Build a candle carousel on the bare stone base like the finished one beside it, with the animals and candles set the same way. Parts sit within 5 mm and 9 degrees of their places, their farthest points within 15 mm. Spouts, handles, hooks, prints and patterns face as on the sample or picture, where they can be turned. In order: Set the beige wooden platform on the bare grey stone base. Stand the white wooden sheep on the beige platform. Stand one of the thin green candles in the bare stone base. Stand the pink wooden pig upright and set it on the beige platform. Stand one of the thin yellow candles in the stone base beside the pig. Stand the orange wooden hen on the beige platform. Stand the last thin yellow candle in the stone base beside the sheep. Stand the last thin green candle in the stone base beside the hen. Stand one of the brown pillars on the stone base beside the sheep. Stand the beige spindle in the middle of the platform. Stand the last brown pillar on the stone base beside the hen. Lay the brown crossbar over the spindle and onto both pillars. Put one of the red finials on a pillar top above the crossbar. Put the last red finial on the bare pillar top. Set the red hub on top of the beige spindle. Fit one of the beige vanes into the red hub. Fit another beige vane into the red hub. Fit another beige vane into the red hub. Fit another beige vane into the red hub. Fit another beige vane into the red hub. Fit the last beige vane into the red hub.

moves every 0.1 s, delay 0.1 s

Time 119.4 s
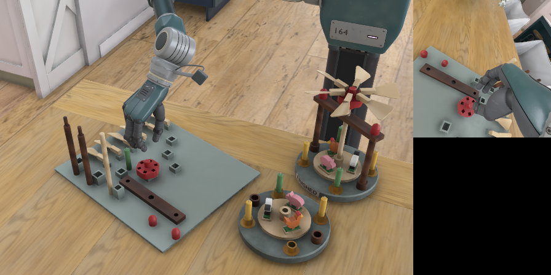C538 R461688485500600499426499433025t515527624i524567625m506567625r490540566l478539560e470623583

R475516518502510501500
R487515509501506501500
R496510504500503500500
hold
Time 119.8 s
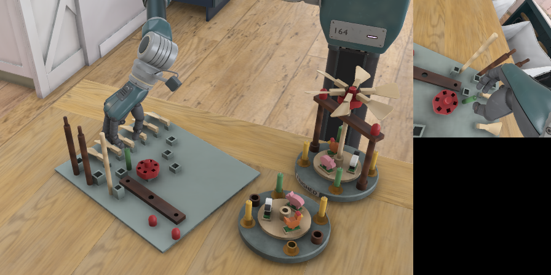C538 R450694494500600501416500445025t515527624i524567625m506567625r490540566l478539560e470625587

hold
hold
R502511499
R502521499t500502500i500499500m500498500
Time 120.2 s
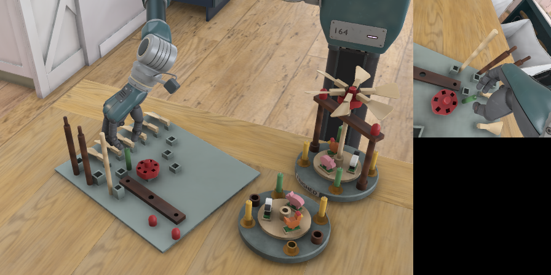C538 R449695494500600501416500446025t515527624i524567625m506567625r490540566l478539560e470625587

R502523499t500505500i500496500m500496500e499499492
R501519500
R501511500t500504500i500496500m500496500
R502504501t500504500i500496500m500496500
